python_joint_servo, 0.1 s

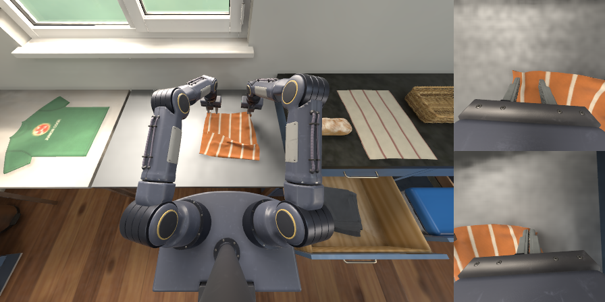R joints -9 64 -6 64 -25 42 27, 664 -133 416, 24 0 -97, -10 -99 -2, 2. L joints -10 77 -4 44 -21 56 14, 688 87 394, 15 0 -99, -10 -100 -2, 39. Torso joints 554. Base. Head 0 62. Camera 39 0 1101, 47 0 -88, 0 -100 0
right.servo_j([-0.153, 1.122, -0.098, 1.118, -0.428, 0.734, 0.476])
right.gripper.move(0.002)
left.servo_j([-0.181, 1.337, -0.065, 0.761, -0.372, 0.978, 0.241])
left.gripper.move(0.039)
torso.move(0.554)
base.move(0.000, 0.000, 0.000)
head.move(-0.001, 1.083)

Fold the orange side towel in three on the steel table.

right.gripper.move(0.001)
left.servo_j([-0.172, 1.364, -0.062, 0.734, -0.368, 0.985, 0.234])
left.gripper.move(0.055)
head.move(-0.002, 1.083)
